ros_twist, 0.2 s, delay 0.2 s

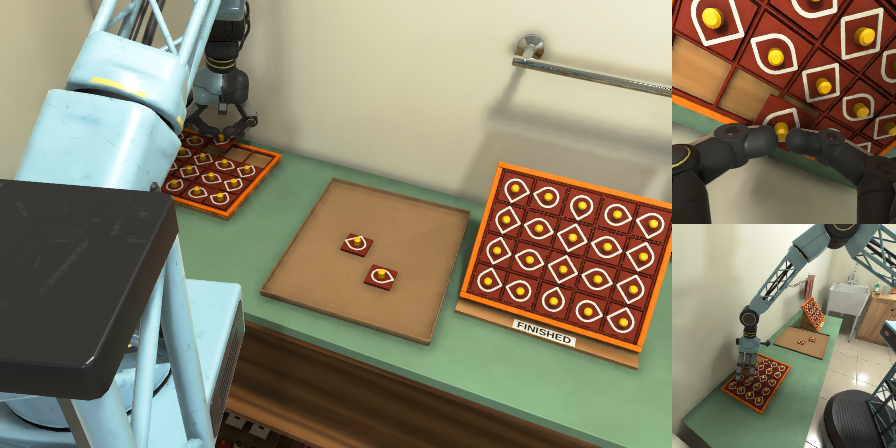R 839 81 56, 10 12 -99, -21 97 9, 5, tips 0 -17 158, 30 111 167, 0 11 160, -30 113 167. Camera -282 -245 772, 76 4 -64, 9 -100 4

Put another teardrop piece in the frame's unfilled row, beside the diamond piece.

twist: {linear: {x: 0.009, y: 0.016, z: -0.017}, angular: {x: 0.00, y: 0.00, z: 0.00}}
gripper: {position: 0.000}
thumb: {thumb_x: 0.000, thumb_y: 0.000, thumb_z: 0.000}
index: {index_x: 0.000, index_y: 0.000, index_z: 0.000}
middle: {middle_x: 0.000, middle_y: 0.000, middle_z: 0.000}
ring: {ring_x: 0.000, ring_y: 0.000, ring_z: 0.000}
